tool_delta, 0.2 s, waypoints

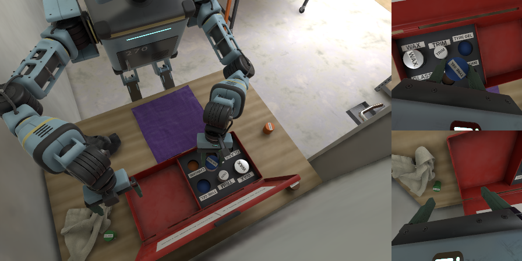R -195 692 101, 13 96 -24, 90 -1 45, 110. L 92 739 244, 1 91 -41, -100 0 -2, 49. Base. Camera 1690, 4 89 45, 100 -5 0

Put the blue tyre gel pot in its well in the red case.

R500500500 L527516516500501500490 B500500500
